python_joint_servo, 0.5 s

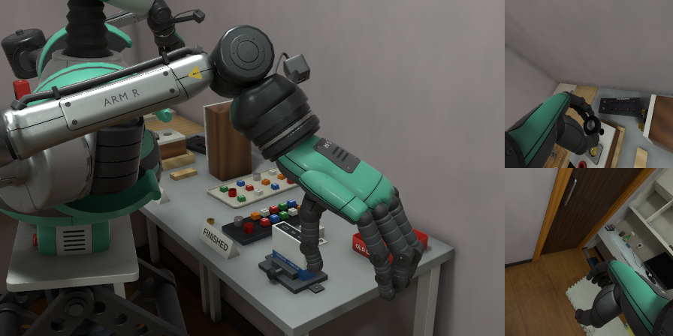R joints 84 138 -54 139 90 -74 48, 261 -479 343, 1 -1 -100, 77 -63 1, 60, tips 15 9 124, 21 84 125, 4 84 125, -12 85 122, -27 87 109. L joints 99 124 -80 113 62 -82 57, 264 662 280, 1 1 -100, -36 -93 -1, 32, tips 15 -24 124, 24 -70 125, 5 -71 125, -10 -43 56, -22 -41 51. Torso joints 263. Base. Camera 50 -907 645, 24 89 -39, 96 -27 -3
right.servo_j([1.458, 2.402, -0.934, 2.429, 1.570, -1.300, 0.829])
right.gripper.move(0.060)
right.move_thumb(0.015, 0.009, 0.124)
right.move_index(0.021, 0.084, 0.125)
right.move_middle(0.004, 0.084, 0.125)
right.move_ring(-0.012, 0.085, 0.122)
right.move_little(-0.027, 0.087, 0.109)
left.servo_j([1.732, 2.157, -1.392, 1.968, 1.081, -1.429, 1.001])
left.gripper.move(0.032)
left.move_thumb(0.015, -0.024, 0.124)
left.move_index(0.024, -0.070, 0.125)
left.move_middle(0.005, -0.071, 0.125)
left.move_ring(-0.010, -0.043, 0.056)
left.move_little(-0.022, -0.041, 0.051)
torso.move(0.263)
base.move(0.000, 0.000, 0.000)

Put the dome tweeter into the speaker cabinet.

right.move_index(0.021, 0.085, 0.126)
right.move_middle(0.004, 0.085, 0.125)
left.servo_j([1.751, 2.263, -1.609, 1.831, 1.042, -1.145, 0.878])
left.gripper.move(0.017)
left.move_thumb(0.016, -0.040, 0.121)
left.move_index(0.023, -0.062, 0.123)
left.move_middle(0.005, -0.063, 0.122)
left.move_ring(-0.010, -0.043, 0.055)
left.move_little(-0.021, -0.042, 0.052)
